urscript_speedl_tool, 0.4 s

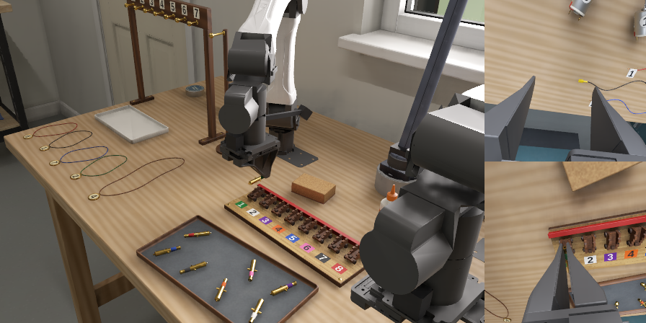R 44 488 834, -1 100 0, 66 0 -75, 5. L 224 432 383, 1 100 -1, 65 -2 -76, 75. Camera 550, 0 49 87, 100 1 0

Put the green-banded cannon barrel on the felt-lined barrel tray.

speedl(in_tool([-0.163, 0.076, -0.028, -0.01, -0.04, 0.09]), a=5) # right
rq_move(255) # right
speedl(in_tool([0.000, 0.000, 0.000, 0.00, 0.00, 0.00]), a=5) # left
rq_move(0) # left
